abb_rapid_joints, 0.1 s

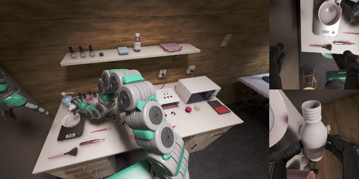R joints -33 15 12 32 -19 -21 -4, 682 204 875, 75 61 -26, 32 1 95, 38, tips 0 -27 145, 12 27 146, -12 29 146. L joints 10 3 5 23 -11 26 71, 491 342 1062, 0 1 -100, -16 -99 -1, 126, tips 0 75 145, 12 -74 147, -12 -74 147. Camera 27 -32 1498, 69 -28 -67, -38 -92 0
T_ROB_R: MoveAbsJ [-33.4,15.1,12.3,31.6,-19.3,-21.2,-3.6], vmax, fine, tool0;
T_ROB_R: g_MoveTo 37.8;
T_ROB_R: Set_thumb [0.0,-27.2,145.3];
T_ROB_R: Set_index [11.5,26.5,146.4];
T_ROB_R: Set_middle [-11.5,28.8,146.2];
T_ROB_L: MoveAbsJ [10.5,3.1,5.1,23.3,-10.6,25.9,70.7], vmax, fine, tool0;
T_ROB_L: g_MoveTo 126.1;
T_ROB_L: Set_thumb [0.0,75.1,145.4];
T_ROB_L: Set_index [11.5,-74.1,146.5];
T_ROB_L: Set_middle [-11.5,-74.1,146.5];

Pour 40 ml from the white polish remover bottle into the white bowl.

T_ROB_R: MoveAbsJ [-33.1,16.0,10.2,31.9,-17.3,-23.7,-6.7], vmax, fine, tool0;
T_ROB_R: g_MoveTo 23.3;
T_ROB_R: Set_thumb [0.0,-13.3,141.3];
T_ROB_R: Set_index [11.5,18.1,143.9];
T_ROB_R: Set_middle [-11.5,18.4,143.5];
